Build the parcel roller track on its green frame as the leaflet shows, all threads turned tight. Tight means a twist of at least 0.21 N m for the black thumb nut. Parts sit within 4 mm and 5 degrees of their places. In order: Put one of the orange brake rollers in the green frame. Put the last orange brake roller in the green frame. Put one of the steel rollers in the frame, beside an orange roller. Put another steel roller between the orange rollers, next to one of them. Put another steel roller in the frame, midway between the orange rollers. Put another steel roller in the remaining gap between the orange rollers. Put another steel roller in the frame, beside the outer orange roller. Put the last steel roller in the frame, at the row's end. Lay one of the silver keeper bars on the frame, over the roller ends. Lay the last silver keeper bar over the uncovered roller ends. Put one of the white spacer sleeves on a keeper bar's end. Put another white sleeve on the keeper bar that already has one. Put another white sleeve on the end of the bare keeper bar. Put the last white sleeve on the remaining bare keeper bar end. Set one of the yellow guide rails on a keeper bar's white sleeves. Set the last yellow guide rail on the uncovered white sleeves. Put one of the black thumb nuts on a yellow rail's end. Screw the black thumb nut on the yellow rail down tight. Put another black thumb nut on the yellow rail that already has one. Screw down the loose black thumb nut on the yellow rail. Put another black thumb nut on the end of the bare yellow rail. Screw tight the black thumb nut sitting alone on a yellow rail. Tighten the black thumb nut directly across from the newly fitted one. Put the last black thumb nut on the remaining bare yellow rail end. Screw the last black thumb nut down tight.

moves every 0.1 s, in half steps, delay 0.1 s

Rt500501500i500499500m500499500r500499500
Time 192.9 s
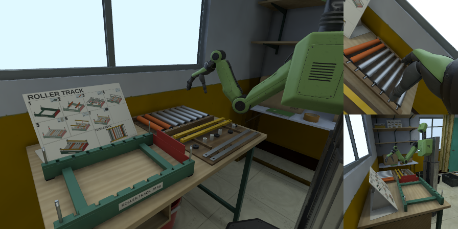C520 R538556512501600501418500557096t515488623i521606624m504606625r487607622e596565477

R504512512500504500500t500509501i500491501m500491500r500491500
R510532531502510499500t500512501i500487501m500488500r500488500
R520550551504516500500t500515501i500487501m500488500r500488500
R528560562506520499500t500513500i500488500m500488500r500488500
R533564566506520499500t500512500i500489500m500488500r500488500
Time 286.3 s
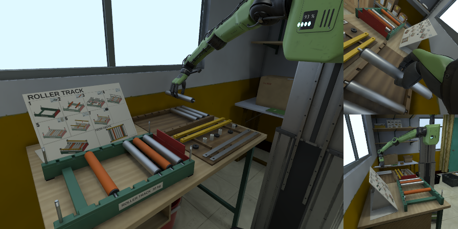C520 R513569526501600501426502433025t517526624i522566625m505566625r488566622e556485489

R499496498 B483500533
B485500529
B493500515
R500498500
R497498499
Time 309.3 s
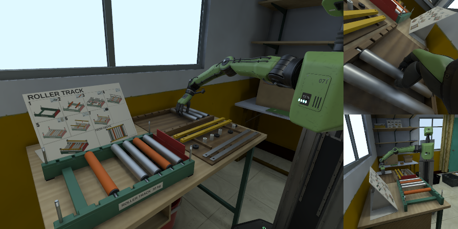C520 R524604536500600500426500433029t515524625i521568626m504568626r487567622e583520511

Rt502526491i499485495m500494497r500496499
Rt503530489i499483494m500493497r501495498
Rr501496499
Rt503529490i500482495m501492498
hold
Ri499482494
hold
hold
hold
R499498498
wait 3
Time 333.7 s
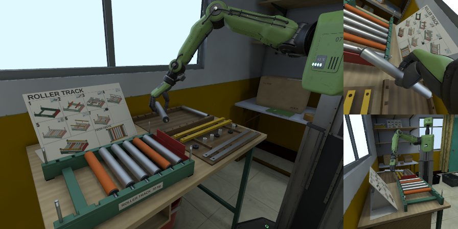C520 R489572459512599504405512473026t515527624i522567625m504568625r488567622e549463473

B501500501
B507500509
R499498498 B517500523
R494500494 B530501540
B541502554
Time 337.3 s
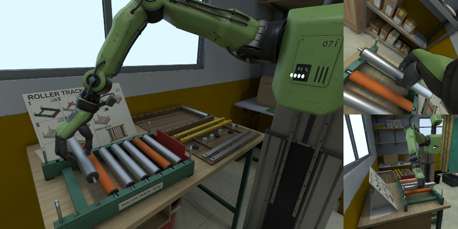C520 R435579363509599509425513435026t515526624i521567626m504568625r487567622e484468400

R499546498e499546498
R500542500e500542500
R500542500e500544500
R500544500e499544498
R499542498e500542500
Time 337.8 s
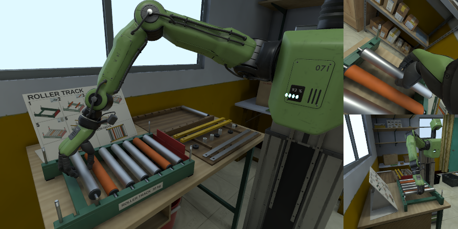C520 R435592363509599509425513435026t515526624i521567626m504568625r487567622e484481400

R499530498e502536508
R500512500e501520506
Re502504504
hold
hold
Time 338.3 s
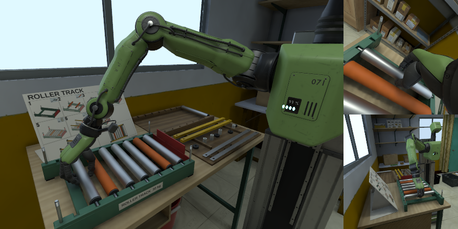C520 R435597363509599508425512435026t515526624i521567626m504567625r487567621e484489400

hold
R502500499t499524492i499486496m500494498r501495498
Rt500510497i500494498m500497499r500498499
Rt500499500i500501500m500501500r500501500
Rt500498500i500502500m500502500r500502500
Rt500498500i500503500m500503500r500503500
Rt500497500i500504500m500504500r500504500
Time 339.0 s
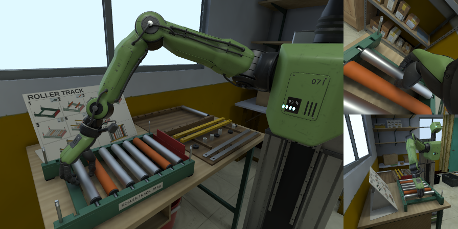C520 R435597363509599508425512435030t515524624i521569626m504569625r488568621e484489400

Rt500497500m500503500
Rt500498500r500502500
Rr500501500
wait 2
R500498500
R500488500e500488500
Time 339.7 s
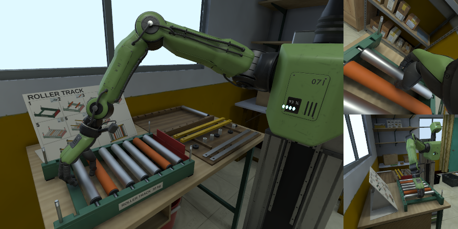C520 R435597362509599508425512435036t515521624i521573626m504572625r487572621e484489400

R500472500e500472500
R502456499e502458504
R503444501e502452508
R503444501e502450508
R503450501e502454504
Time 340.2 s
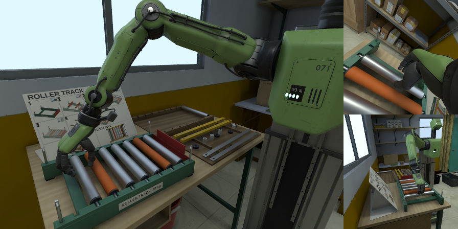C520 R434587362509599507425512434037t515521624i521573626m504572625r487572621e484480401

R500454500e501456502
R500454500e500456500
R502458499e498458496
R503470501e498464492
hold
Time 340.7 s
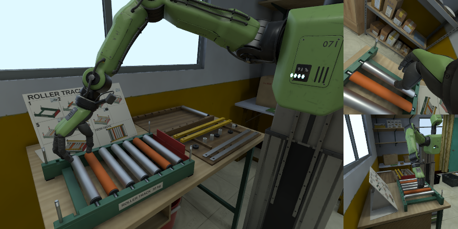C520 R435575362509599508425512434037t515521624i521573626m504572625r487572621e484468401

R500498500
hold
hold
hold
hold
B495500497
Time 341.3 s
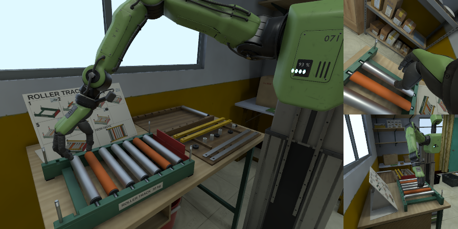C520 R435574363509599508425512435037t515521624i521573626m504572625r487572621e484466400

B485500491
B473500487
B462500486
B453500482
B446500476
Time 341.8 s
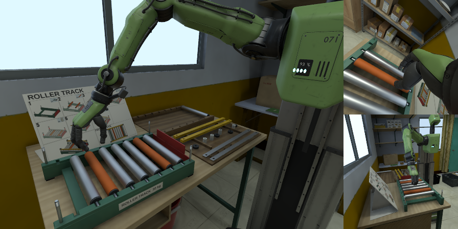C520 R442575379510599508422513439037t515521624i521573626m504572625r487572621e494466414

B440501471
R502498504 B437501468
B435501467
B436501467
B438500467
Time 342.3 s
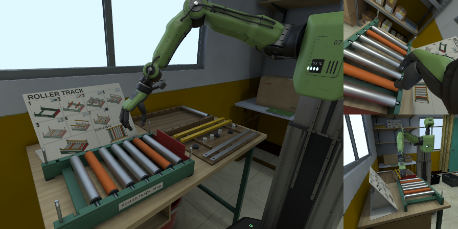C520 R470574419510599506415512449037t515521624i521573626m504572625r487572621e525466447

B444500469
B451500471
B460500475
B470500482
R494502494 B481499488
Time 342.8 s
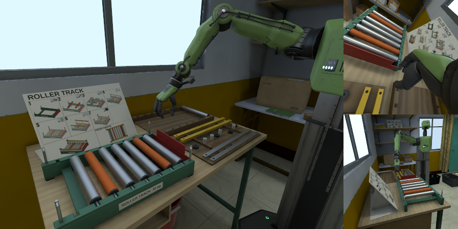C520 R499574451511599505410512458037t515521624i521573626m504572625r487572621e557466473

R494502494
hold
hold
hold
R503498501
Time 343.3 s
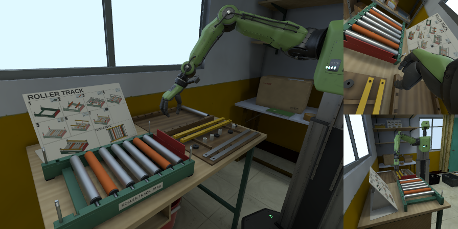C520 R503574455511599505409512460037t515521624i521573626m504572625r487572621e562465477

hold
hold
hold
hold
hold
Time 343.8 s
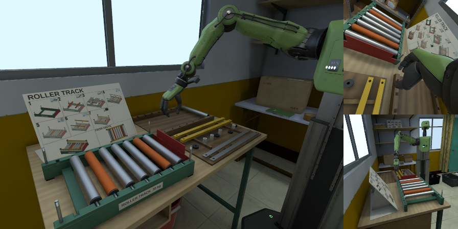C520 R504574456511599505409512460037t515521624i521573626m504572625r487572621e562465477

R494496528500498500500t500497500i500503500m500503500r500503500 B500500500
R488494558500494500500
R487492582500492500500t500498500
R489490594500492500500r500501500
R494492600500492500500
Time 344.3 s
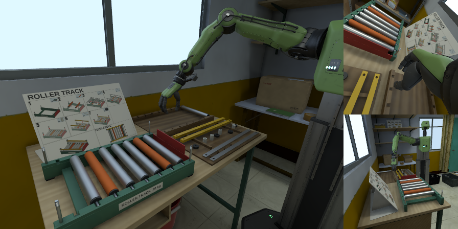C520 R502573467511599506410512457042t515518624i521575626m504575625r487575621e565468485

R502494601500492500500
R509494602500492500500
R513496602500492500500
R519498601500492500500
R527498597498492501500
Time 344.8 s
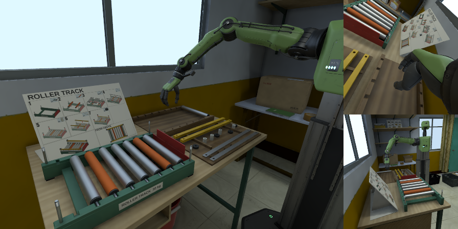C520 R502571494510599506414512450042t515518624i521576626m504575625r487576621e573475501

R533500596498492501500
R540502597499492503500
R546506591499490503500
R551506588499492503500
R557506585497492504500
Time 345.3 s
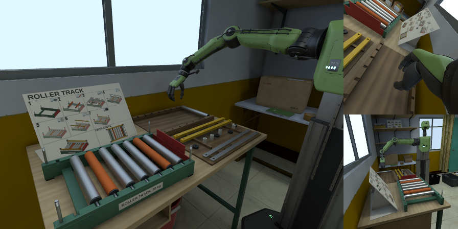C520 R512572521508600504418509443042t515518624i521576626m504575625r487576621e583483513

R562508583497492504500
R566510578497492504500
R571512573497492504500
R575512569497492504500
R574512563497494504500
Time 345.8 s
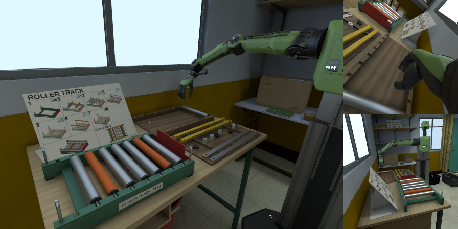C520 R529574543503600502423504437042t515518624i521576626m504575625r487576621e594492522

R567512548497496504500
R553508535499496503500
R530504518
R509502504500498500500
hold
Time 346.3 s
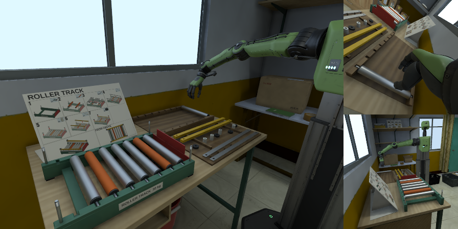C520 R544577555500600500426500433042t515518624i521576626m504575625r487576621e603498526

hold
R500498500
hold
R502502499
R503510496
R504512495
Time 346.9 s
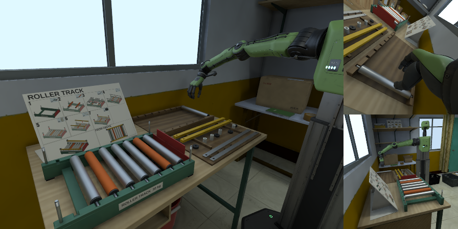C520 R544577555500600500426500433042t515518624i521576626m504575625r487576621e603498526

hold
hold
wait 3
R497498499
hold
hold
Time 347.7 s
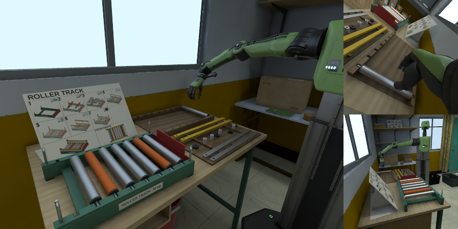C520 R545578555500600500426500433042t515518624i521576626m504575625r487576621e603499526

hold
R499504498
R499514498e500514500
R500530500e500528500
R500544500e501540502
R501554502e503546501
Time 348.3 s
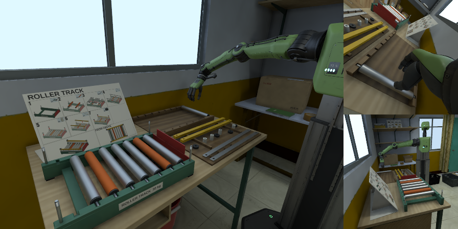C520 R544582554500600500426500433042t515518624i521576626m504575625r487576621e603502526

R501556502e503546501
R500550500e503546501
R498546501e500544500
R496544502e500544500
R498542501e500542500
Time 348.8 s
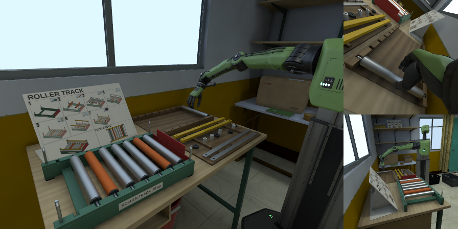C520 R545596554500600501426500433042t515518624i521576626m504575625r487576621e603515526

R498536501e497542499
R498524501e497532499
hold
hold
hold
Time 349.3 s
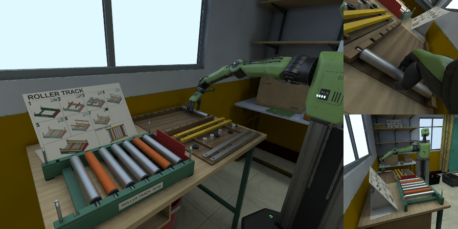C520 R544604555500600500426500433042t515518624i521576626m504575625r487576621e603524526

hold
hold
Rt500505500i500494500m500495500r500495500
hold
Ri500494500m500495500r500495500
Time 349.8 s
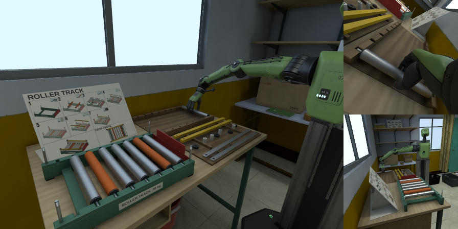C520 R544604554500600500426500433037t515521624i521572626m504573625r487573621e603524526

Rt500503500i500494500m500495500r500495500
Rt500503500i500494500m500495500r500495500
Rt500504500i500499499m500495500r500495500
Rt500507499i500495498m500499499r500494500
Rt502518495i499489497m500496498r500498499
Rt503529490i499483495m501493497r501496499
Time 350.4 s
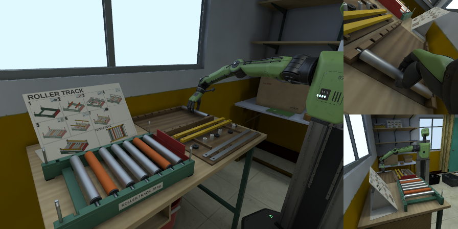C520 R544604554500600500426500433029t515523625i521567625m504567626r487566622e603524526

Rt503529490i499483495r501495499
Rt503529490i499482494m500491497r500496499
Rr500495498
hold
hold
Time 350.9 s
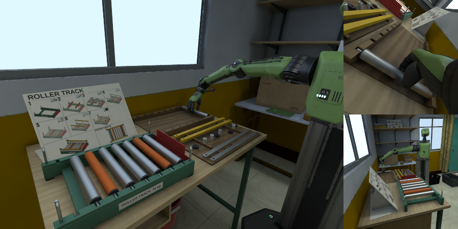C520 R545604554500600500426500433026t515525624i520566625m504566625r487566622e603524526

R500498500
R500492500e500494500
R500484500e500484500
R500474500e500474500
R502462499e500466500
R500454500500502500500e500458500
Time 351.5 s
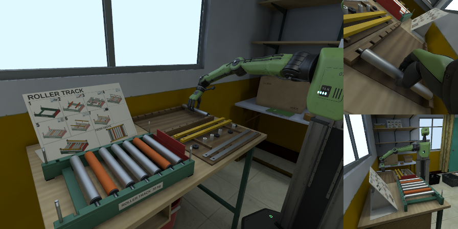C520 R545600554500600500426500433026t516525624i520566625m503566625r487565621e603521526

R500448500e497456499
R502442499e497454499
R501444497t500529489m501493497r500498500e497454499
R501448497e497456499
R501452497e500456500
